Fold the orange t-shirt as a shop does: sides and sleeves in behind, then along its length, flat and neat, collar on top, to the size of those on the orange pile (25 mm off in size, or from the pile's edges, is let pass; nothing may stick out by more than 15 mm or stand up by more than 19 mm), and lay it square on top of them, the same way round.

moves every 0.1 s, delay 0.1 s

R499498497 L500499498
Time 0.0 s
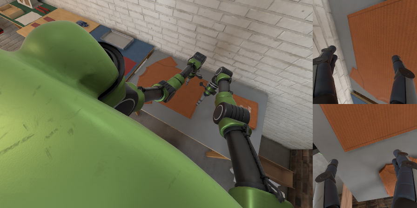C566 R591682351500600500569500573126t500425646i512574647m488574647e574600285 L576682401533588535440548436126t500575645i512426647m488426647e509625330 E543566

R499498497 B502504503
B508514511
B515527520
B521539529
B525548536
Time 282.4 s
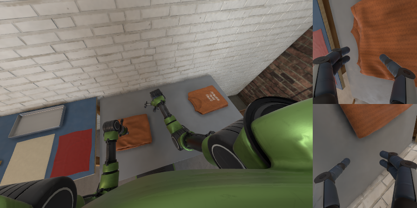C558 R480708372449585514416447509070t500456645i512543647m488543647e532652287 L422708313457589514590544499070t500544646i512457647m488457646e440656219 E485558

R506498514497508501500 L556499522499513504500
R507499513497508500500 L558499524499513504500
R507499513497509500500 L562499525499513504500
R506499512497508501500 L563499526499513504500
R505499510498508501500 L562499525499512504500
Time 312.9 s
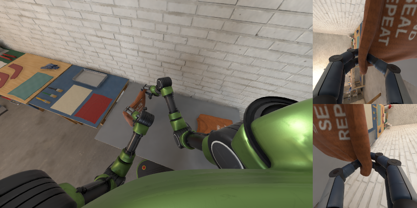C558 R477666382422546543460411523004t500491643i512513646m488512646e540655286 L450666337428533561529594483004t500509643i512488646m488489646e446660234 E485558

R501493488500515502500 L476493507500514502500
R500494488500515502500 L476494507501514502500
R498495488501514502500 L476495506501514502500
R497496488501514502500 L476496506502514502500
R495497486501513503500 L475497505502515502500
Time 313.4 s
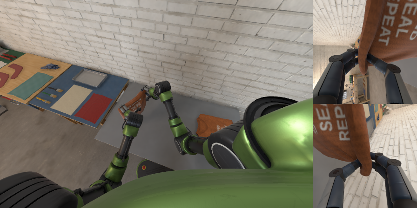C558 R477664379432544558468410530004t500491643i512512646m488512646e541657279 L441664341439531573523595479004t500509643i512488646m488489646e443660228 E485558

R494497485502513503500 L474497506502515502500
R492497483502513503500 L474497505502515502500
R491497482502513503500 L474497506503515502500
R490497481502513503500 L474498505503515502500
R490498480501513503500 L474498505503515502500
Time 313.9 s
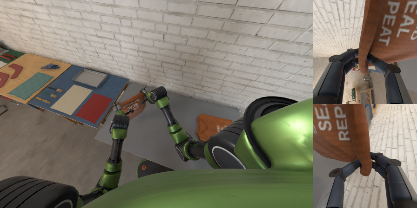C558 R480659376441541570476409533004t500491643i512512646m488512646e548655274 L436660346454529584517596477004t500509643i512488646m488489646e448656222 E485558

R489499479501513503500 L475498505502515502500
R488498478501513503500 L475498505502515502500
R488499477500513502500 L476498505502515502500
R487499477499513502500 L476499504502515501500
R486499476498513501500 L476499503501514501500
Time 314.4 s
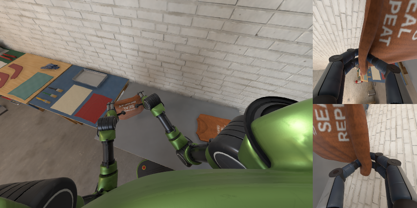C558 R475659368453538580486408536004t500491643i512512646m488512646e549656268 L427659348472525593510597477004t500509643i512488646m488489646e451656220 E485558

R484499474497513501500 L475499503501514501500
R483499472496513501500 L474499502500514501500
R481498471496513501500 L474499501500514501500
R481499470496513501500 L475498501500514501500
R480499469496513501500 L476499500500514500500
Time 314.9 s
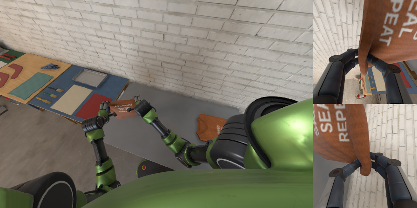C558 R469659359468541585494409541004t500491643i512512646m488512646e547656268 L417659350491524597504597476004t500509643i512488646m488489646e452656224 E485558

R479499469496513502500t500512495 L477499499500515500500
R479498468495513502500 L478499498500515500500
R480499468495513501500 L480498497501515501500
R480499469495513501500 L482498496501514501500
R481499469494512502500 L485499495500513501500
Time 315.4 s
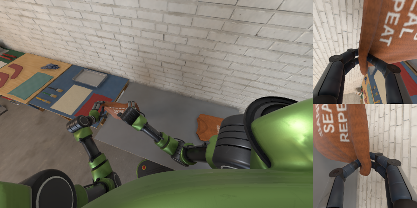C558 R462659347482546587503412547004t500491643i512512646m488512646e540655269 L409659350510524596499597476004t500509643i512488646m488489646e449657233 E485558

R482499470493511503500 L487499495499512501500
R483498470492510505500 L488499494498511501500
R484498471491509506500 L489498494498510502500
R484498470491509506500 L489499493498509502500
R484499470490509506500 L490498492499509502500
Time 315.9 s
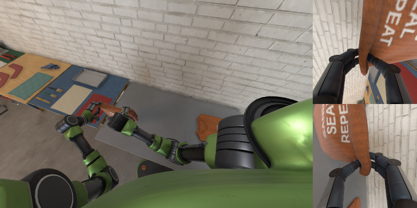C558 R454659335494553585514417553004t500491643i512512646m488511646e533653269 L403659348525525593494597475004t500509643i512488646m488489646e444656239 E485558

R484499470490509506500 L490499491498509501500
R484499470490509506500 L490498491498509502500m500511495
R484498471490509506500 L491499490498509502500
R485498471491509506500 L492499489499509502500
R486498473491508506500 L494499489499508501500
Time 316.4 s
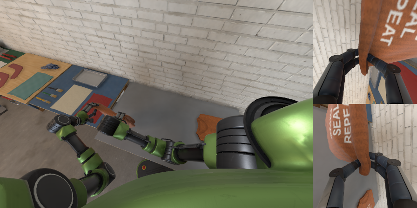C558 R448659324499563577528426561004t500490643i512512646m488511646e526651269 L399659345536528589489596474004t500509643i512488646m488489646e439655243 E485558

R488499475492508505500 L495498489499508501500
R491498480493506504500 L497498491499506501500
R494499484495505503500 L498498493499505501500
R497499490
hold
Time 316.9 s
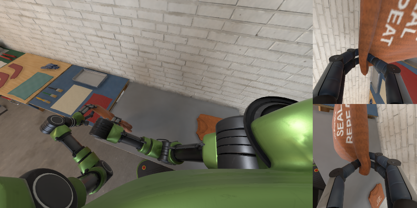C558 R443659315502571570538434565004t500490643i512512646m488511646e522649269 L397659342544530585485595474004t500510643i512488646m488489646e436655244 E485558

L501499499
L501499499
hold
hold
hold
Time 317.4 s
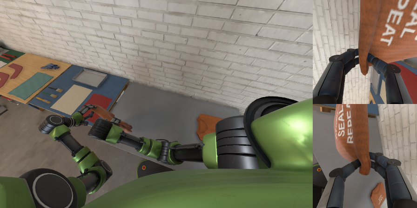C558 R442659314503572570539435565004t500490643i512512646m488511646e521649268 L397659341545530584485595474004t500510643i512488646m488489646e435654245 E485558

hold
R503499499 L503498500
hold
hold
hold
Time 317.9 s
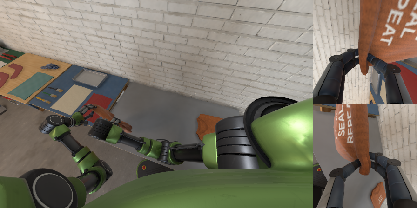C558 R442659314503572570539435565004t500490643i512512646m488511646e521649268 L397659341545530584485595474004t500510643i512488646m488489646e435654245 E485558

hold
hold
hold
hold
hold
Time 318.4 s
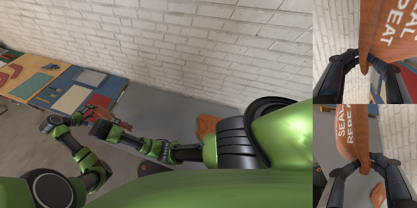C558 R442659314503572570539435565004t500490643i512512646m488511646e521649268 L397659341545530584485595474004t500510643i512488646m488489646e435654245 E485558

hold
hold
hold
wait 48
B500500499
B500500494
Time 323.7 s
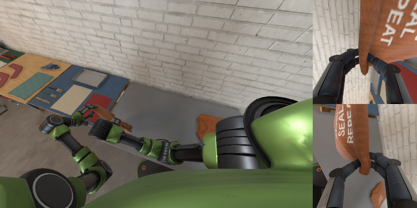C558 R442659314503572570539435565004t500490643i512512646m488511646e521649268 L397659341545530584485595474004t500510643i512488646m488489646e435654245 E485558

B501500485
B501500477
B501500469
B501500462
B502501454
